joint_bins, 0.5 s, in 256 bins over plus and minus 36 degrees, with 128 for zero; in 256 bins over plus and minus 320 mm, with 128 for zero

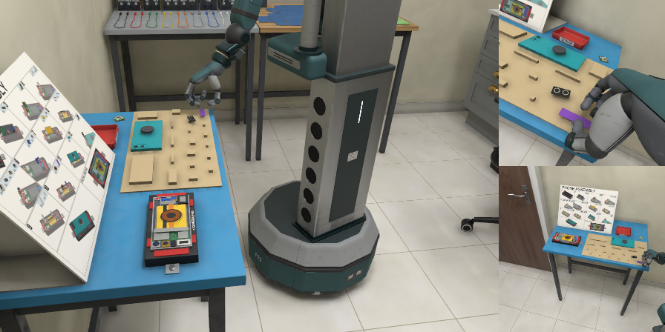R joints -96 33 126 -22 36, -24 518 25, -37 15 -92, 38 92 -1, 10, tips 18 29 106, 18 65 108, 6 44 74. Torso joints 600. Base. Camera -1073 1025 542, 72 -46 -53, -53 -85 3

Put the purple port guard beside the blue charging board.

127 139 121 124 129 26 128 128 128 128 128 128 128 128 128 128 128 128 128
